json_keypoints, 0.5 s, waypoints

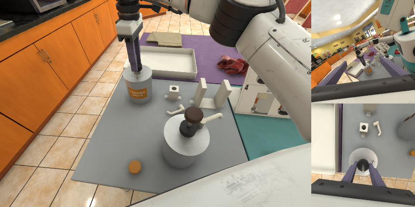R 597 -79 192, 0 0 -100, -89 46 0, 45. L 317 360 467, 37 -92 -10, -89 -33 -31, 128. Base. Head -17 50. Camera 144 -23 475, 61 -19 -77, -30 -96 0
{"right": {"points": [597.1, -79.2, 312.4, 625.9, -94.2, 192.4, 568.2, -64.5, 192.4]}, "left": {"points": [272.9, 471.1, 479.0, 251.2, 336.1, 444.8, 383.6, 384.5, 490.0]}, "base": [0.0, 0.0, 0.000], "head": [-0.301, 0.872]}

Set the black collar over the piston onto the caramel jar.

{"right": {"points": [597.4, -78.2, 312.4, 632.8, -96.7, 192.4, 561.8, -60.1, 192.4]}, "left": {"points": [272.9, 471.4, 478.9, 251.3, 336.3, 444.8, 383.6, 384.8, 490.0]}, "base": [-0.2, 0.0, 0.000], "head": [-0.299, 0.870]}
